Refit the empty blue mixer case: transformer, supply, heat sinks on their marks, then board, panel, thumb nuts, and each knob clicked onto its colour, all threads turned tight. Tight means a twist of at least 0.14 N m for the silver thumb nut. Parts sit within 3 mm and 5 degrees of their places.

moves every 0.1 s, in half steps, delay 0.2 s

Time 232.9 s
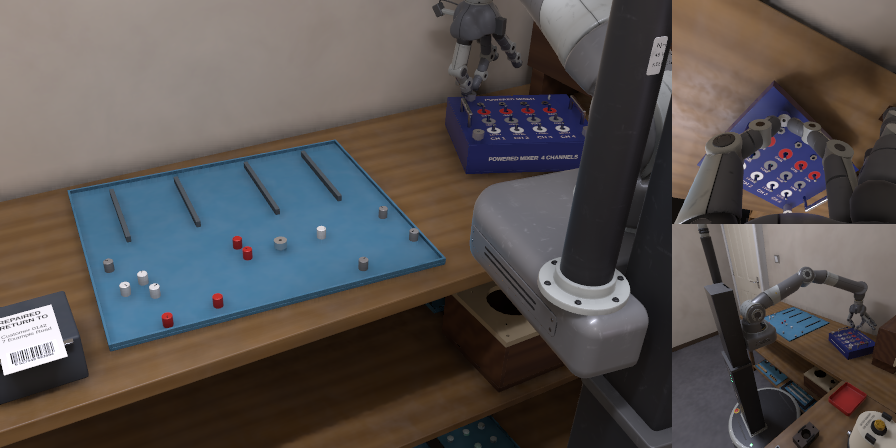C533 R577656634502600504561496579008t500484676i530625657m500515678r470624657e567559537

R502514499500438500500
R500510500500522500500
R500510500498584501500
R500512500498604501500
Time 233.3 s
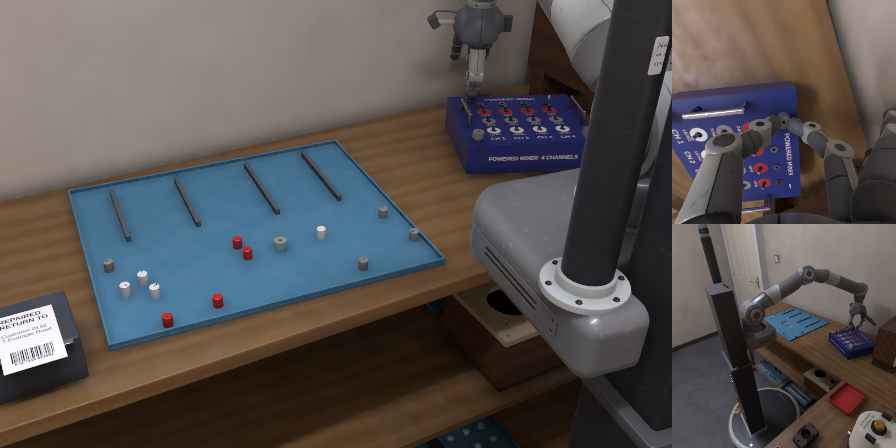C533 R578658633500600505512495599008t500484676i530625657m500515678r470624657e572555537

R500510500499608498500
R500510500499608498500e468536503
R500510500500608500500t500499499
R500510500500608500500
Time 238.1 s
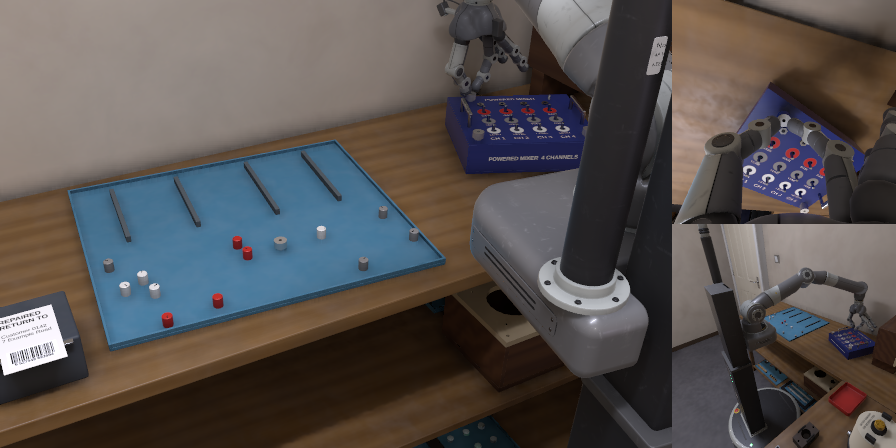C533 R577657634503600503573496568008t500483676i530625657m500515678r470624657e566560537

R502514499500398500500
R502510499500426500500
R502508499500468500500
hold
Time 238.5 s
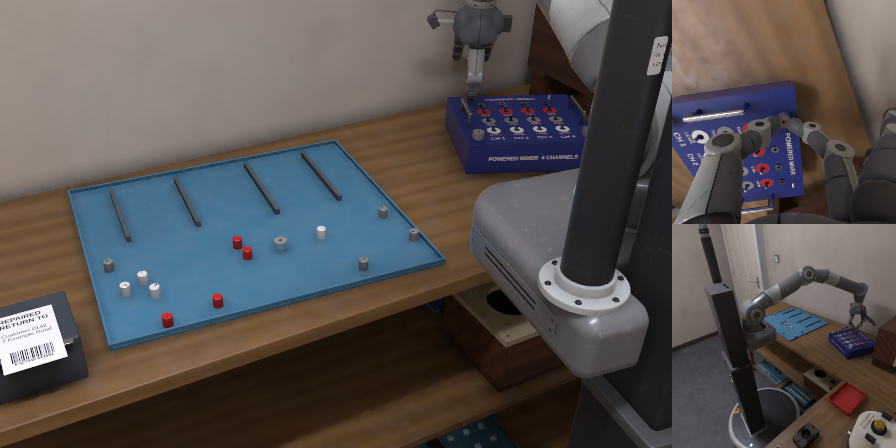C533 R578658634500600505505495600008t500483676i530625657m500514678r470624657e572556537

R499506498t500501500m500500501
hold
R500508500498530501500
R497510499498572501500
R497512499500598500500
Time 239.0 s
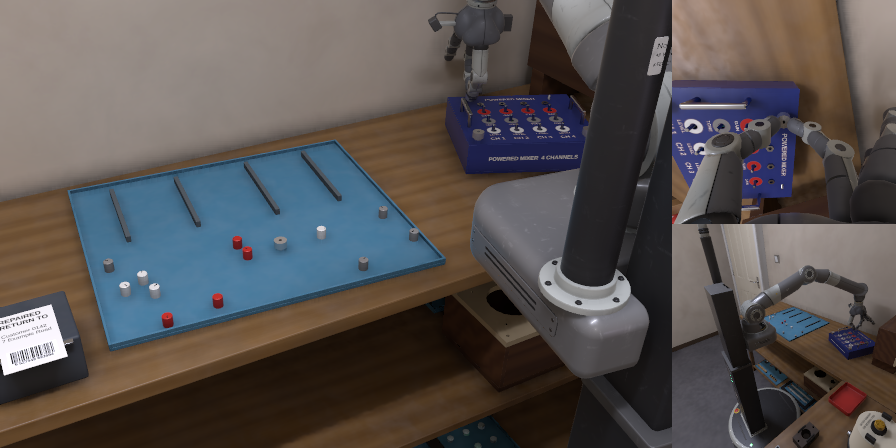C533 R578658633500600505497495600008t500483676i530625657m500515678r470624657e573555537

R497512499500608500500
R497510499498608501500e468534503
R498512501498606501500
R498512501498606501500
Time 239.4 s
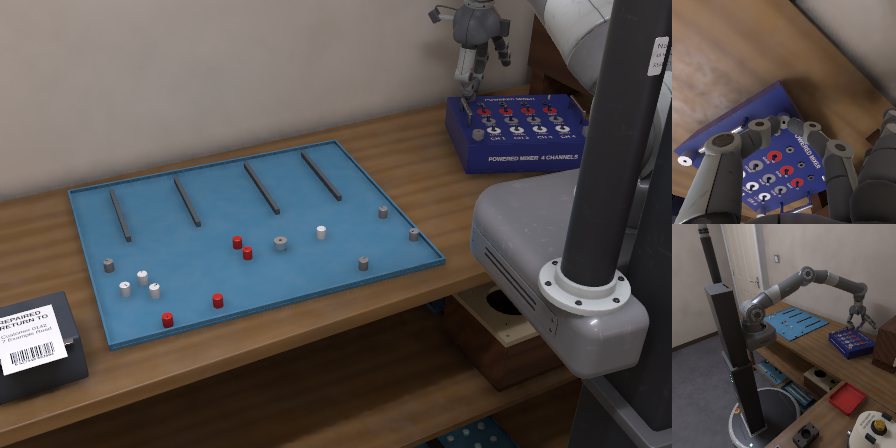C533 R578658634502600505558495581008t500483676i530625657m500514678r470624657e568558537

R498510501498608501500
R498510501500608500500t500501500
R498510501499606498500m500501501
R498510501498606501500
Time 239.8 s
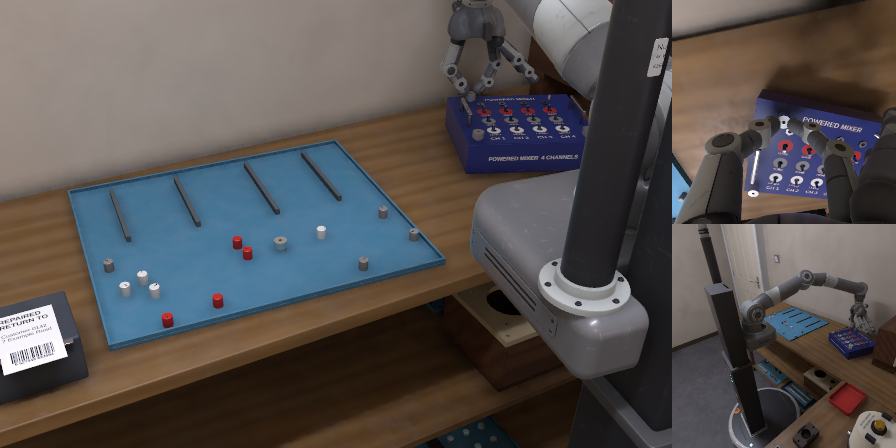C533 R578658634504600501599496514008t500483676i530625657m500514678r470624657e564565538

R499510503498606501500
R498510501500606500500t500501500m500500501
R498506501500566500500
R497498499500482500500
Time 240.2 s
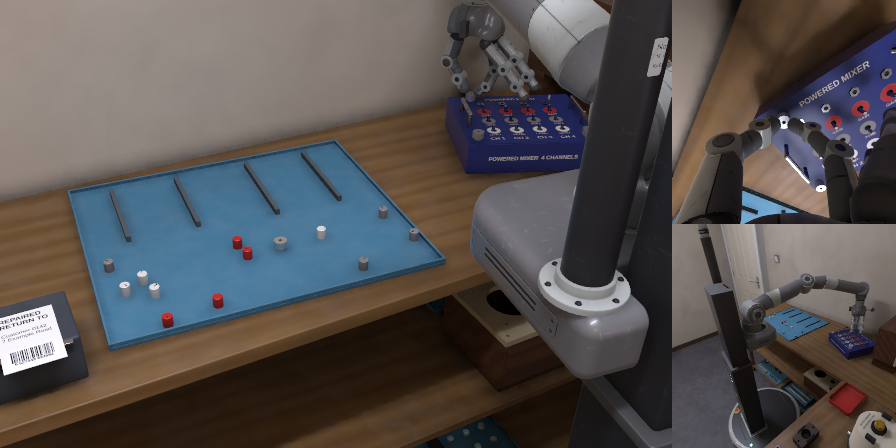C533 R578658634503600498578496438008t500483676i530625657m500515678r470624657e563571539

R499492498500420500500
R499492498500398500500e495476493
R499496498500396500500
R497500499500396500500t500499500m500499499
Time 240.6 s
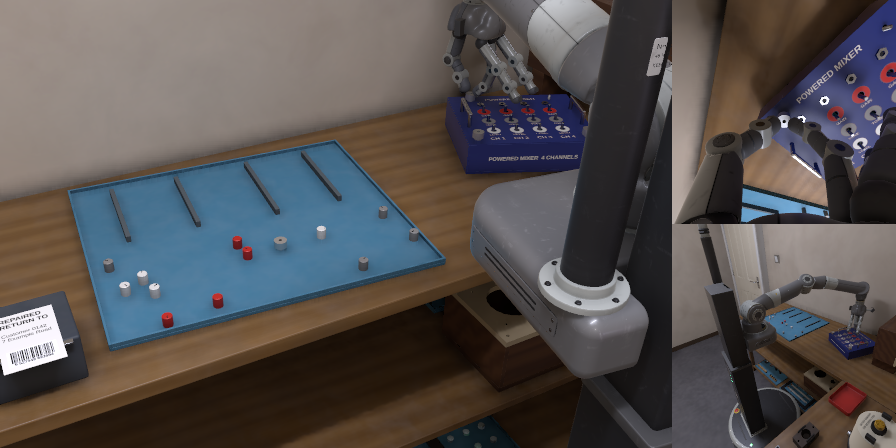C533 R578657634504600498580496440008t500484676i530625657m500515679r470624657e563570539

R500498500500396500500
R501498497500396500500
R501500497500398500500
R502500499500398500500
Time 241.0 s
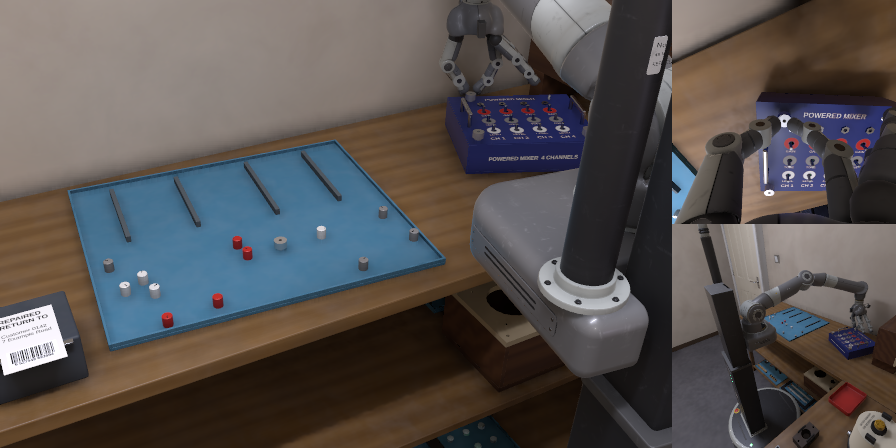C533 R577657634504600501599496516007t500484676i530625657m500514678r470624657e564564538

R502500499500396500500
R502502499500396500500
R502510499500398500500
R500514500500424500500
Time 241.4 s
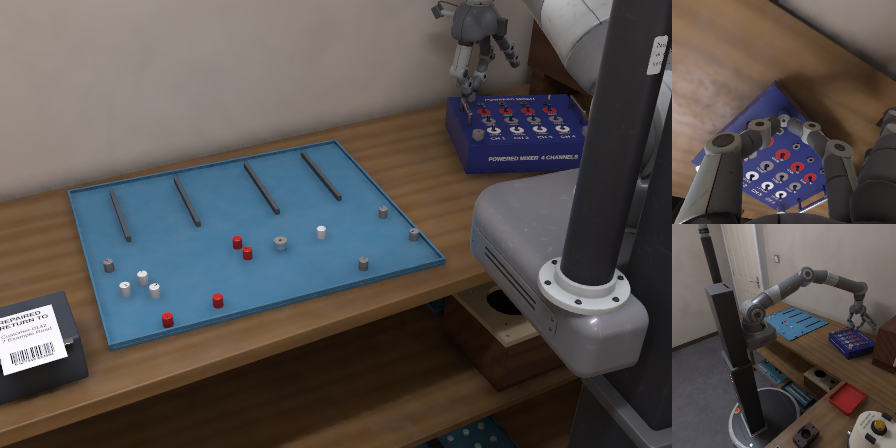C533 R578657633502600504556496582008t500483676i530625657m500514678r470624657e568558537

R500512500500504500500
R497512499498576501500m500501501e471522500
R497512499498602501500m500502501
R497512499498608501500t500501500
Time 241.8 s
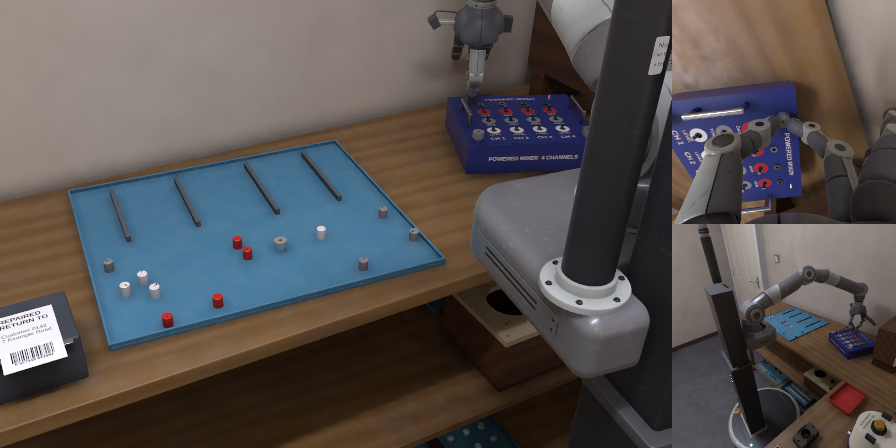C533 R578658634500600505516495599007t500483676i530625657m500513677r470624657e572556537

R497512499498608501500
R497512499499608498500m500502502
R498512501499606498500
R498512501498606501500
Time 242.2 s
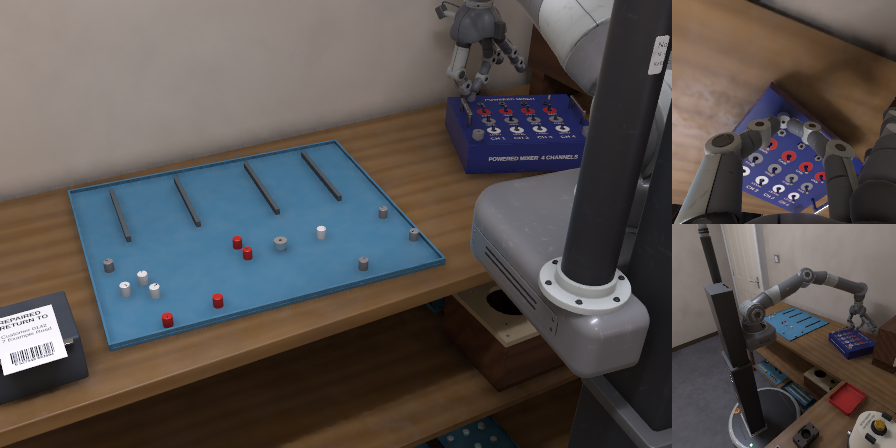C533 R578658634503600503581496558008t500483676i530625657m500514677r470624657e566561537

R498512501498608501500m500502502
R498512501500608500500
R498512501500606500500
R498512501498606501500
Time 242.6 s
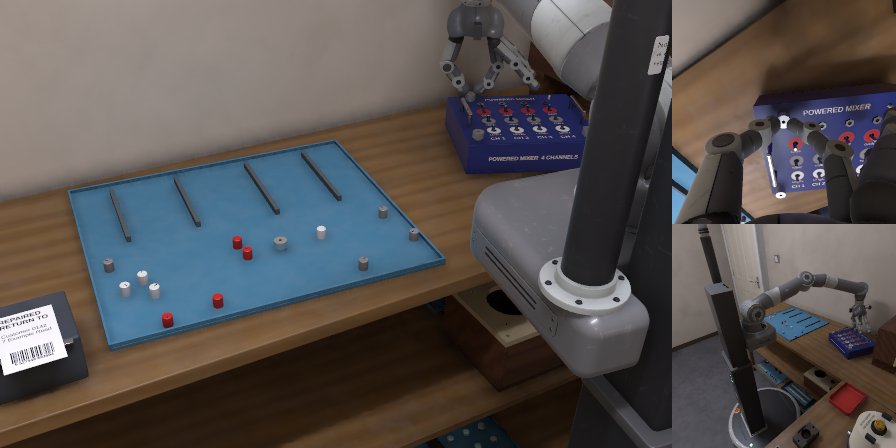C533 R578658634504600500598496481007t500483676i530625657m500514677r470624657e563567539

R498510501499592503500
R498502501501516502500e493504497
R496494498500438500500m500502502
R497494499500404500500
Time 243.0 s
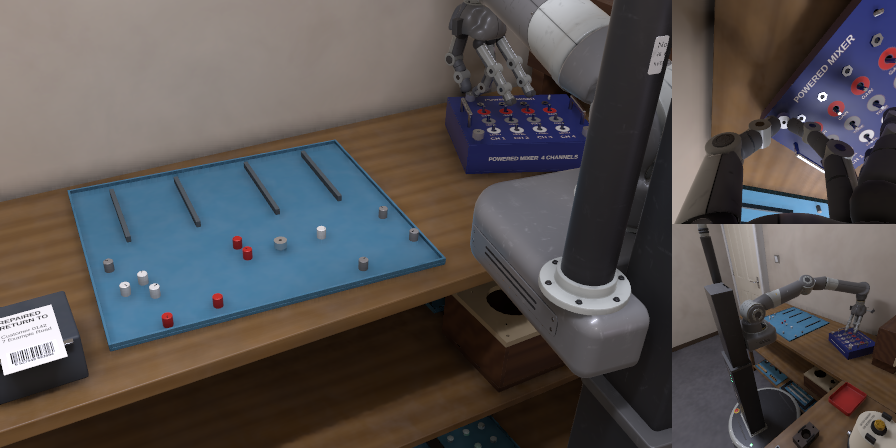C533 R578658634503600497558496419008t500483676i530625657m500514678r470624657e563572540

R499496498500396500500m500501500
R501498497500396500500m500499499
R497498499500396500500m500498499
R499498498500396500500
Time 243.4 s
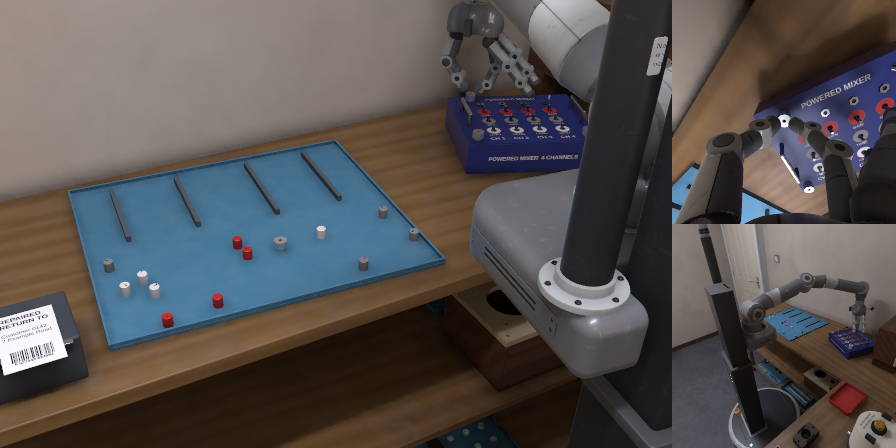C533 R578657634504600499595496468010t500484676i530625657m500516680r470624657e563568539

R502498499500396500500m500499499
R502500499500396500500e512478497
R502500499500398500500
R499502498500398500500
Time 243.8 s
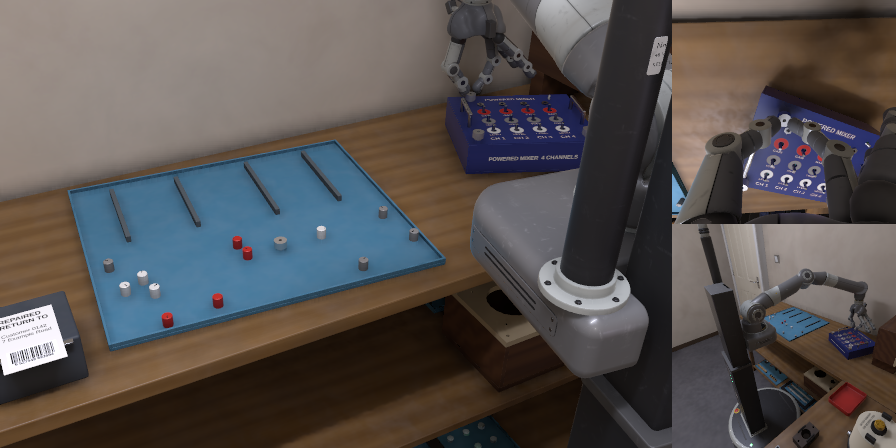C533 R577657634504600502588496547008t500484676i530625657m500515679r470624657e566561537

R502506499500396500500
R502514499500402500500
R500512500500470500500
R499512498500554500500
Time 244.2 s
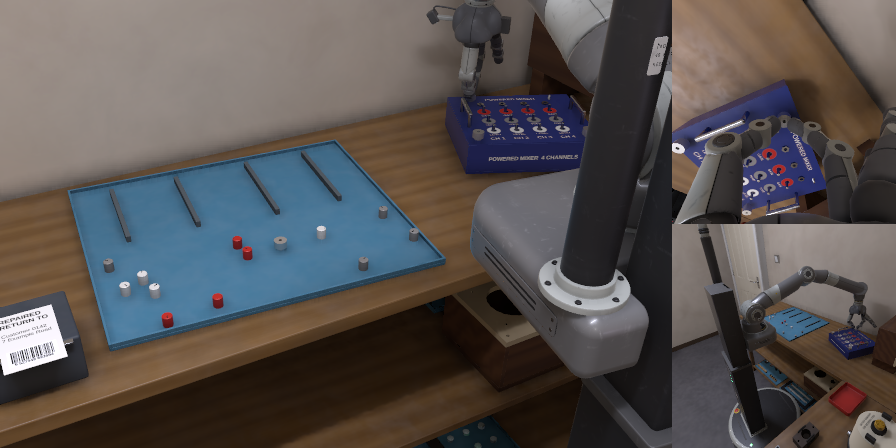C533 R578658633501600504527496596008t500484676i530625657m500514678r470624657e570557537

R497512499498596501500m500501501
R499512498498608501500
R500512500498608501500t500499500
R500512500500608500500
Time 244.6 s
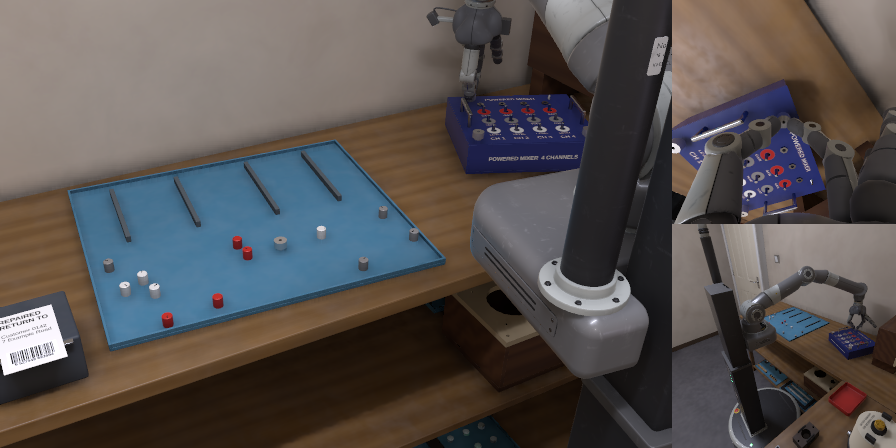C533 R577658634502600504544495590007t500484676i530625657m500514677r470624657e569558537

R500512500500608500500m500501502
R497512499498606501500m500502502e479540505
R497512499498606501500
R497512499498606501500
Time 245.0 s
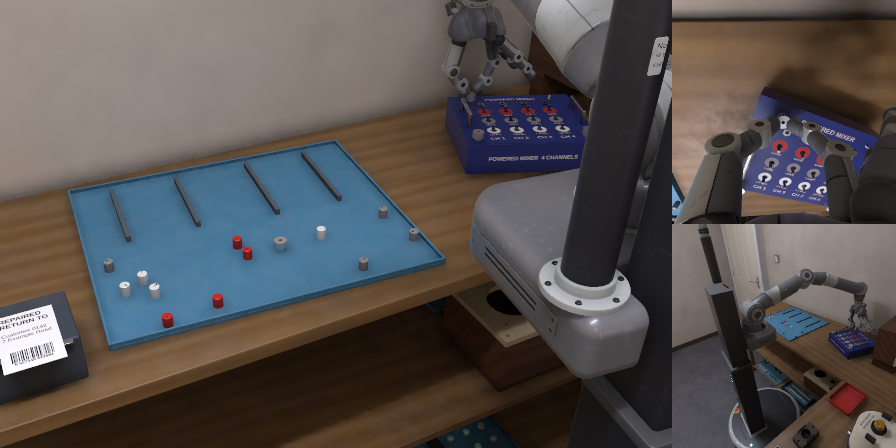C533 R578658634504600503595495529007t500483676i530625657m500513677r470624657e564563538

R497512499498608501500t500501500m500503502
R498512501498608501500
R498510501498606501500
R497506499498550501500m500503502
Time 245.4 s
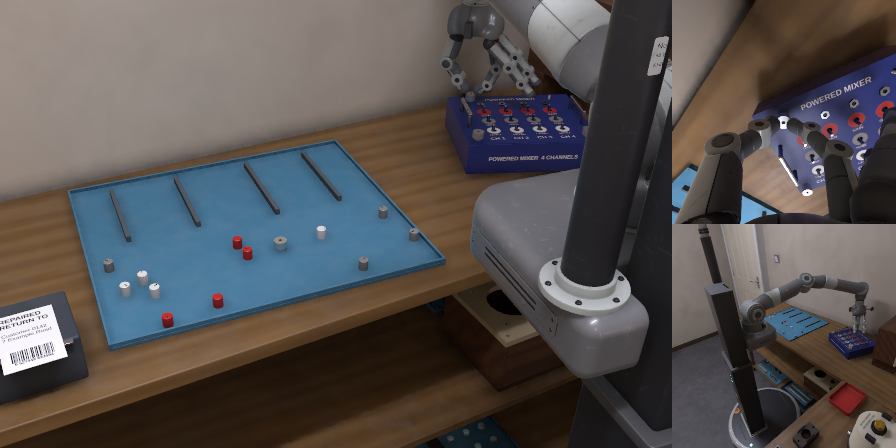C533 R578658634504600499587496451008t500483676i530625657m500514677r470624657e562570539

R496498498500464500500
R496494498500412500500m500503502
R497494499500398500500m500502501
R500496500501396502500m500499499
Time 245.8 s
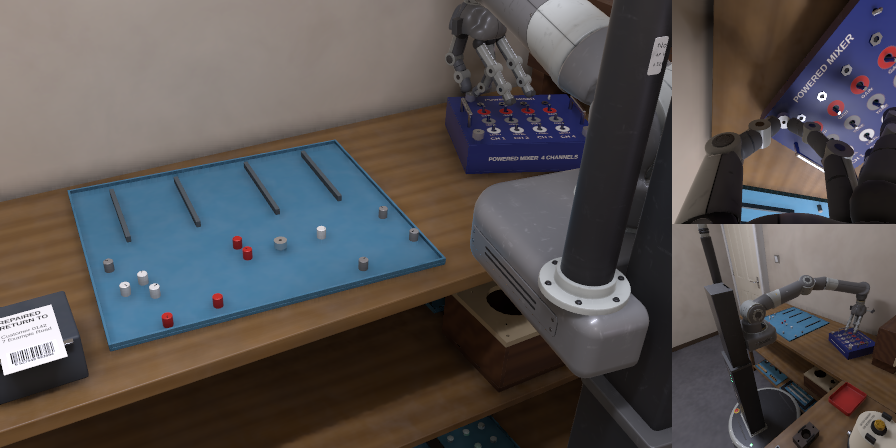C533 R578658634503600497569496428008t500483676i530625657m500515679r470624657e563571539

R499498498500396500500m500498499
R498498497500396500500m500498499e503474493
R499500498500396500500
R502500499500396500500
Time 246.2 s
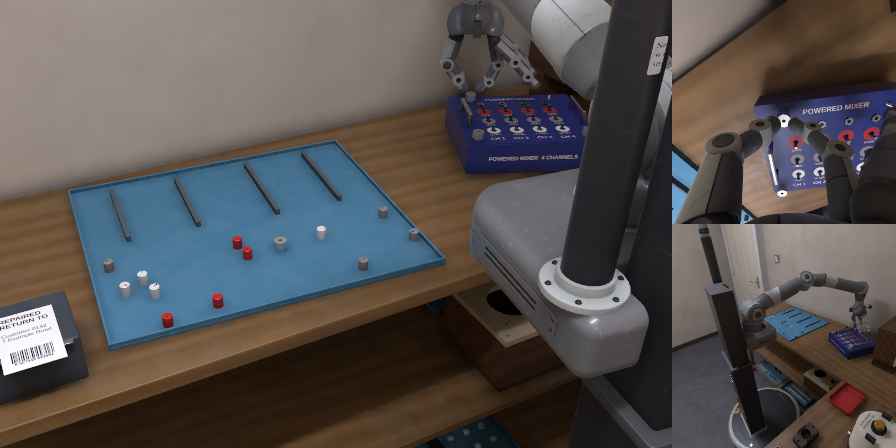C533 R578657634504600500600496500009t500483676i530625657m500516679r470624657e564565538

R502500499500396500500
R502500499500398500500
R502504499500398500500
R502512499500396500500
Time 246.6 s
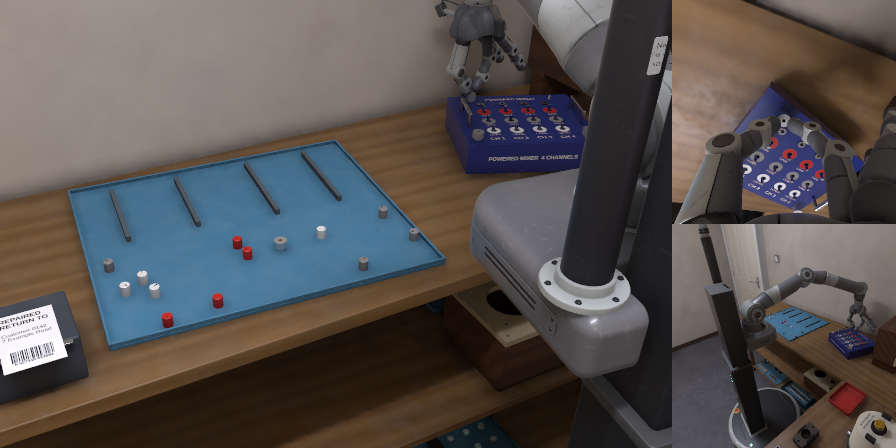C533 R577657634503600503569496573008t500483676i530625657m500515678r470624657e567559537

R502512499500418500500
R500508500500460500500
hold
hold
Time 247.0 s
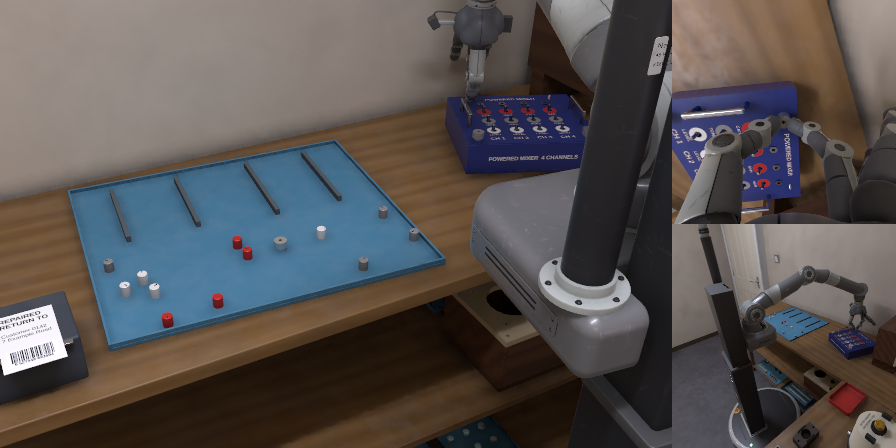C533 R578658634500600505502495600008t500483676i530625657m500514678r470624657e573555538

R499510498498546501500
R499512498498592501500m500501500
R499512498499606498500e463526499
R500512500499606498500e464532500
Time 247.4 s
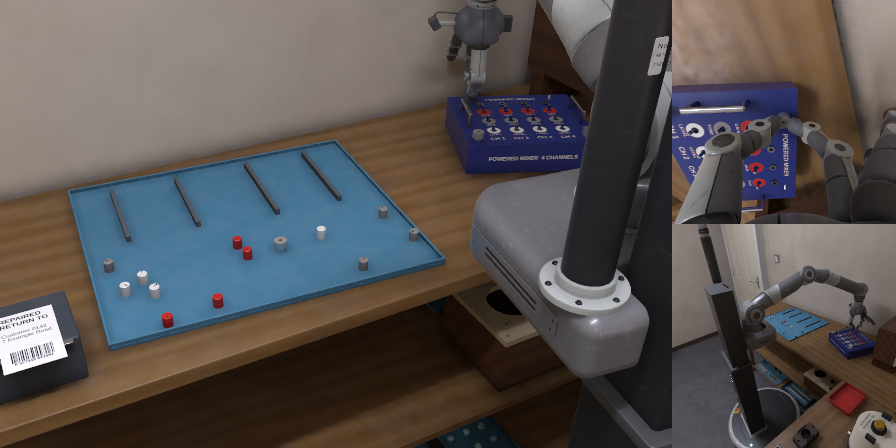C533 R578658634500600505510495599008t500483676i530625657m500514678r470624657e572556538

R500510500498608501500m500500501e472532502
R500510500498608501500
R498510501500608500500
R497510499500608500500
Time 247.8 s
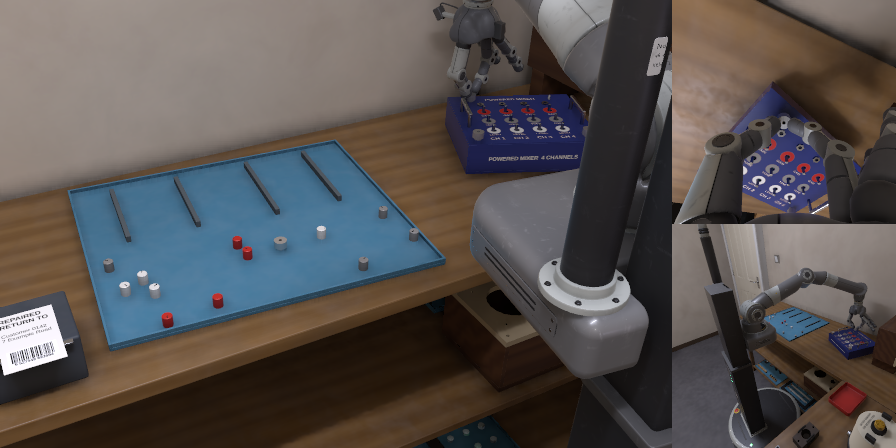C533 R578658634503600503579496562008t500483676i530625657m500515677r470624657e566561537

R498510501500606500500t500499500
R498510501498606501500m500500501
R500510500498606501500
R500510500498606501500
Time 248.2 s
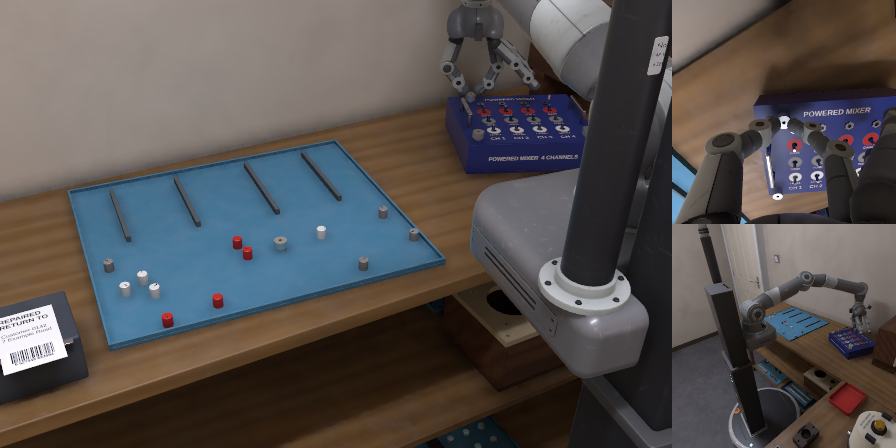C533 R578658634504600500599496486008t500483676i530625657m500515678r470624657e563567538

R497508499500600500500
R497502499500536500500t500501500
R496492501500450500500m500501502
R497490499500406500500
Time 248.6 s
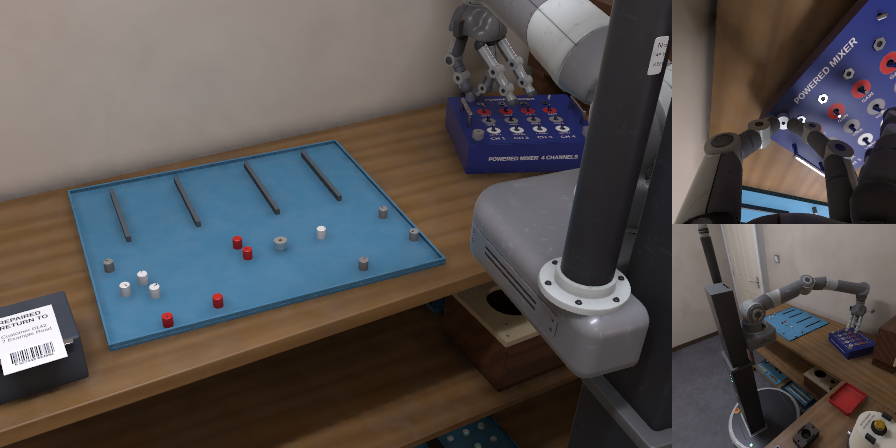C533 R578658634503600497560496420009t500482676i530625657m500514678r470624657e563572540

R499494498500396500500e497476492
R499498498500396500500m500499499
R499500498500396500500
R502498499500396500500
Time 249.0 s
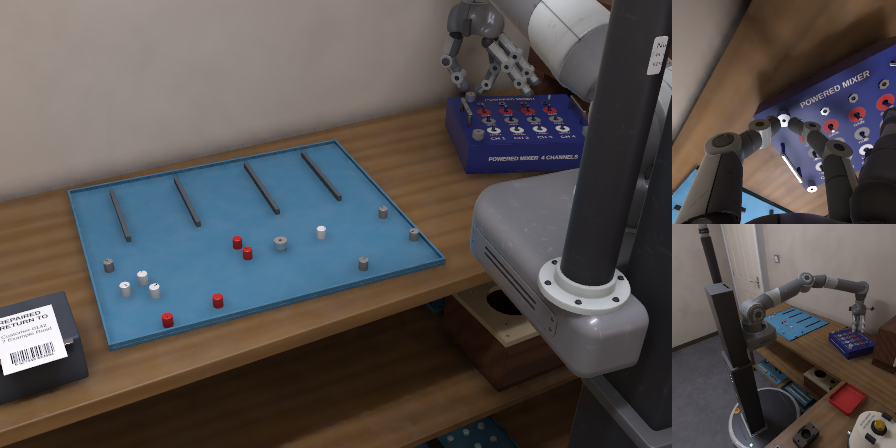C533 R578657634504600499593496464009t500483676i530625657m500515680r470624657e563568538

R501500497500396500500
R499500498500398500500
R502498499500398500500
R502500499500396500500
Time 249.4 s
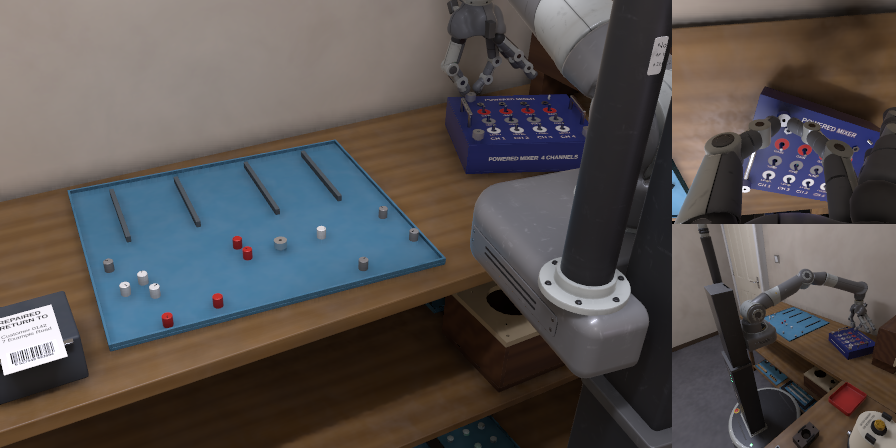C533 R577657633503600502590496543008t500483676i530625657m500514678r470624657e565561537

R502506499500396500500
R500514500500398500500e522494504
R500514500500454500500
R499512498500538500500m500501500
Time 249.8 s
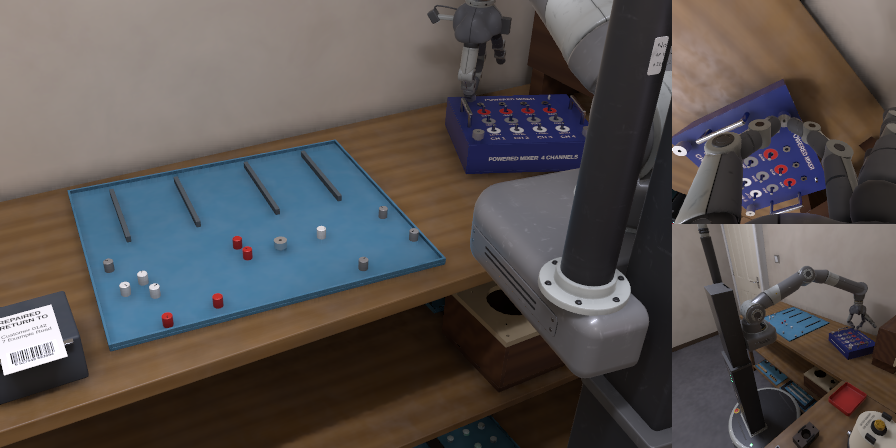C533 R577658633501600504531496595008t500483676i530625657m500514678r470624657e570556537

R499512498500592500500
R499512498498606501500
R498510501498608501500m500501501
R498510501498608501500
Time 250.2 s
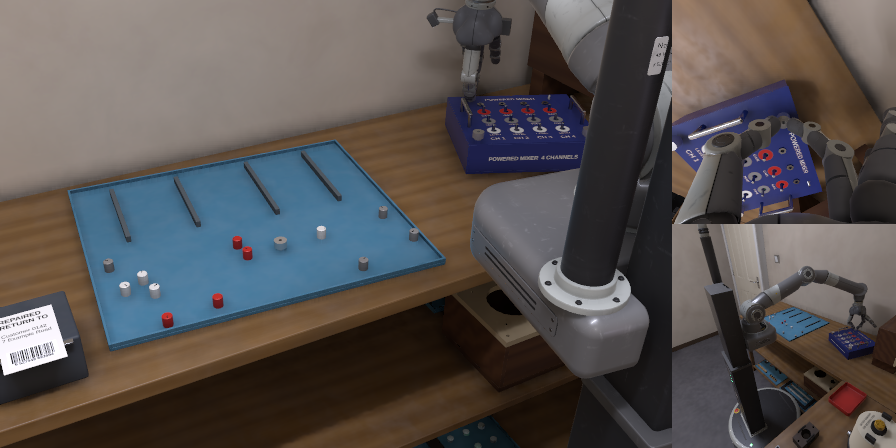C533 R578658634502600505541495591007t500483676i530625657m500514677r470624657e569557537

R497510499498606501500
R498510501499606498500
R498510501499608498500
R498510501498608501500m500502502
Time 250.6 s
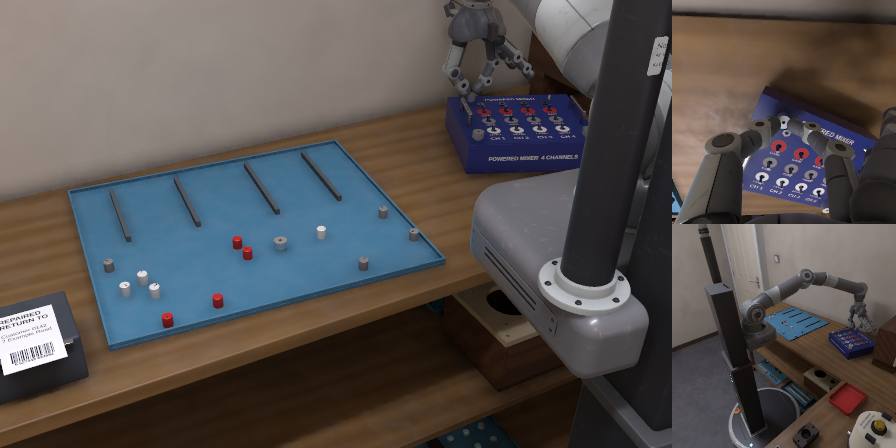C533 R578658634503600502594496534008t500483676i530625657m500514677r470624657e565563538

R500510500499606503500
R500510500500606500500t500500501e492534506
R498510501500606500500
R498506501500566500500
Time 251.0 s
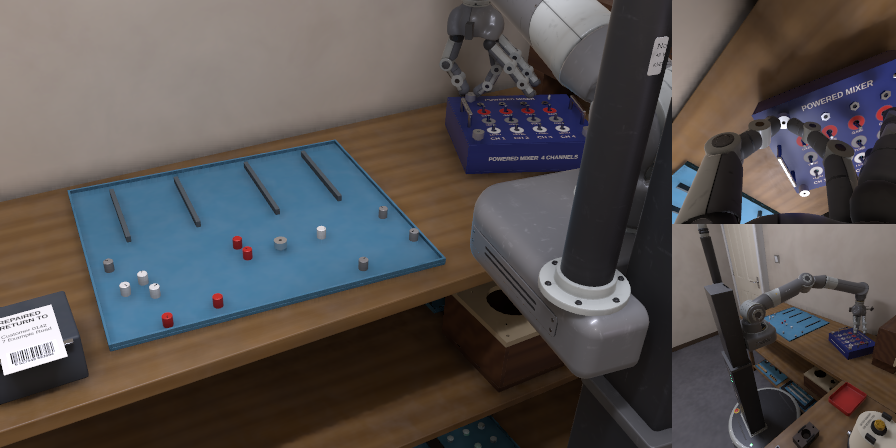C533 R578658634504600499589496455008t500483676i530625657m500514678r470624657e563569539

R497498499498482501500
R497492499498420501500
R499492498500398500500
R499496498502396499500t500500499m500499499
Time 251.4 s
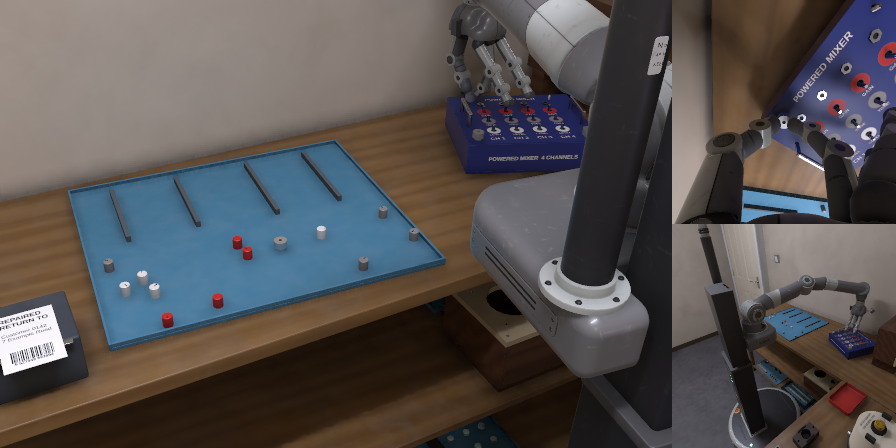C533 R578658634503600497567496426009t500483676i530625657m500515678r470624657e563572539

R499498498500396500500
R499500498500396500500
R502500499500396500500
R501498497500398500500e509476496
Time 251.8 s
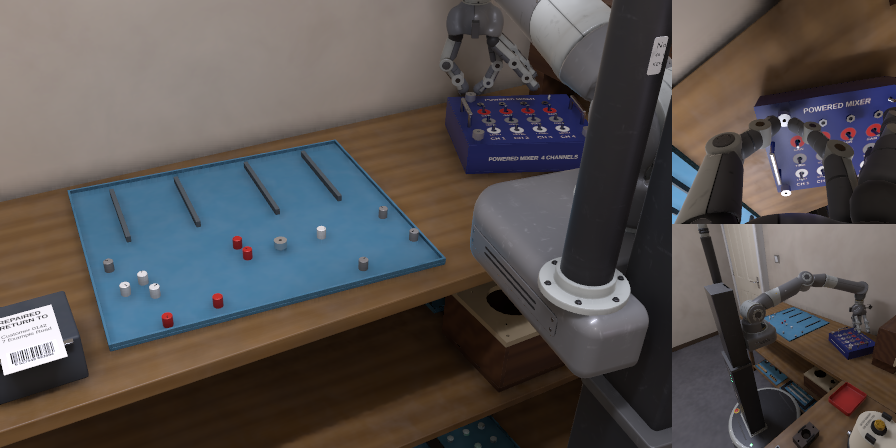C533 R577657634504600500600496496008t500483676i530625657m500515678r470624657e563565538

R501498497500398500500
R501500497500396500500
R502504499500396500500
R503512501500396500500
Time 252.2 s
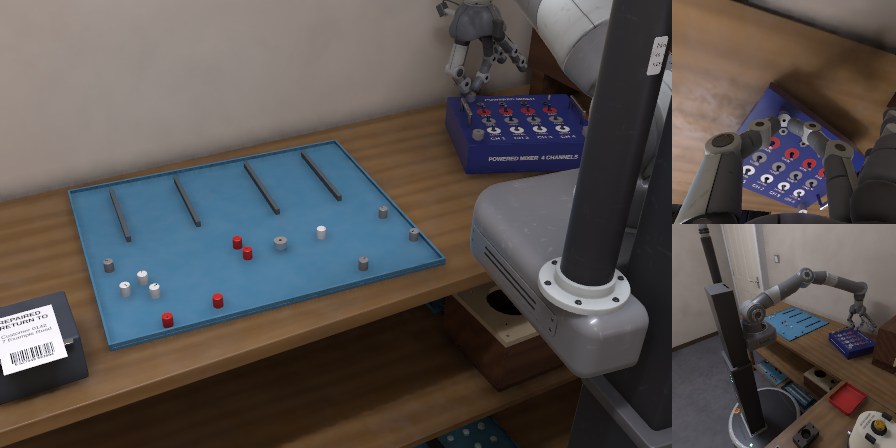C533 R577657633503600503572496569008t500483676i530625657m500515678r470624657e566559537

R500514500500424500500
R500510500500504500500
R499510498498576501500
R499510498498604501500
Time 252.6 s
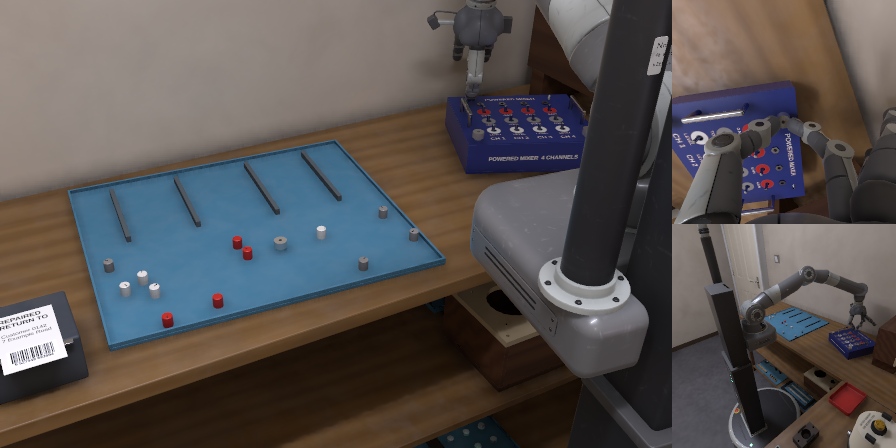C533 R578658634500600505508495600008t500483676i530625657m500514678r470624657e572556537

R497510499500608500500
R498510501500608500500t500500501
R498510501498606501500e475540505
R498510501498606501500m500500501e479540505
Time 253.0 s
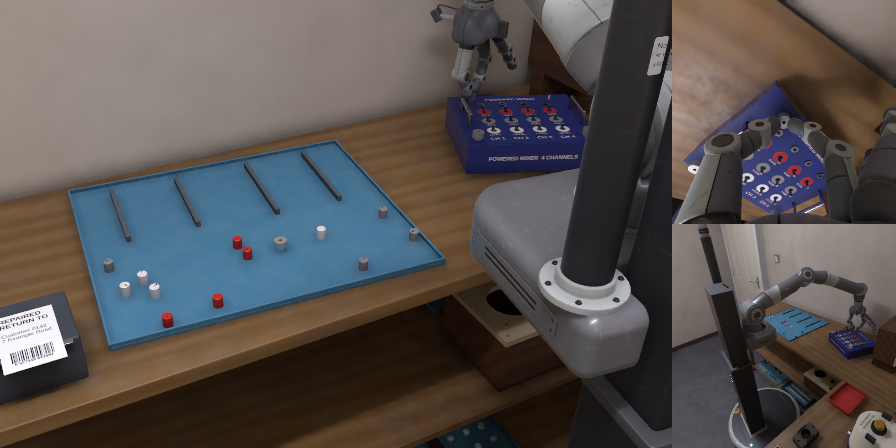C533 R578658634503600504568495573008t500483675i530625657m500515678r470624657e567559537

R498510501499608498500
R498510501500608500500
R498510501500606500500
R499510498498606501500m500499501
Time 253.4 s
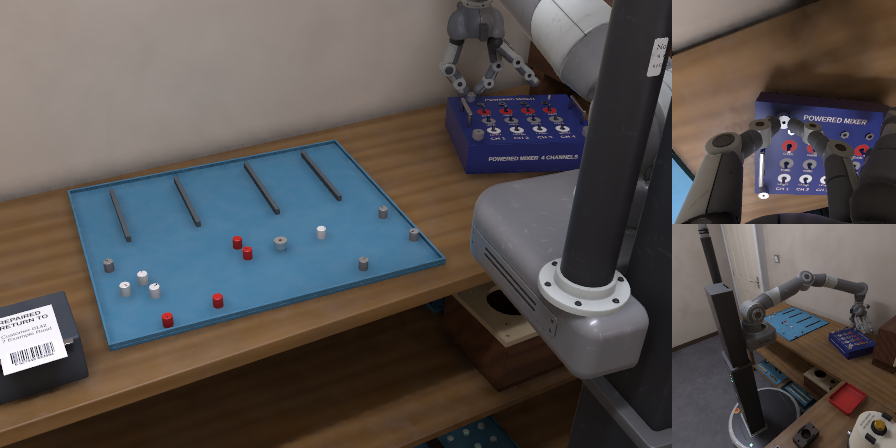C533 R578658634504600501600496502009t500483676i530625657m500515678r470624657e563566538

R499508498498606501500
R500506500498592501500m500498500
R499498498500518500500t500502499
R496492498500438500500m500497499
